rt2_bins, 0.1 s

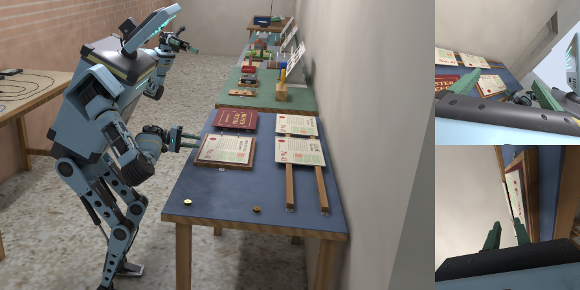R 429 -65 67, 99 11 -11, -11 0 -99, 29. L 288 374 394, 68 -73 -7, -66 -65 38, 110. Base. Camera 732 -1765 778, -12 92 -39, 99 14 4

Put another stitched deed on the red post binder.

0 139 121 138 128 130 130 96 128 128 128 128 128 128 0 128 128 128
